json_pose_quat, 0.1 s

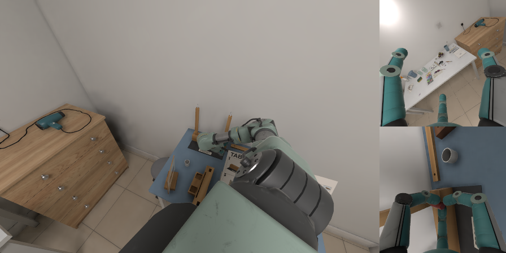R 303 -640 75, -16 -70 -69, 42 59 -69, 10, tips 0 -14 132, 9 4 130, -14 7 132. L 215 592 665, 95 9 -30, 8 -100 -4, 142, tips 0 82 147, 71 -41 147, -71 -41 147. Base. Head -48 43. Camera 79 -62 789, 49 -55 -68, -74 -67 0
{"right": {"position": [0.303, -0.640, 0.075], "rotation": [0.012, 0.229, 0.891, -0.393], "gripper": 0.010, "thumb": [0.000, -0.014, 0.132], "index": [0.009, 0.004, 0.130], "middle": [-0.014, 0.007, 0.132]}, "left": {"position": [0.215, 0.592, 0.665], "rotation": [0.038, -0.807, -0.021, -0.589], "gripper": 0.142, "thumb": [0.000, 0.082, 0.147], "index": [0.071, -0.041, 0.147], "middle": [-0.071, -0.041, 0.147]}, "base": [0.000, 0.000, 0.000], "head": [-0.839, 0.746]}

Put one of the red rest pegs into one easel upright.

{"right": {"position": [0.304, -0.642, 0.075], "rotation": [0.013, 0.229, 0.890, -0.394], "gripper": 0.000, "thumb": [0.000, -0.010, 0.129], "index": [0.008, 0.003, 0.129], "middle": [-0.009, 0.001, 0.129]}, "left": {"rotation": [0.037, -0.807, -0.021, -0.589]}, "head": [-0.837, 0.745]}
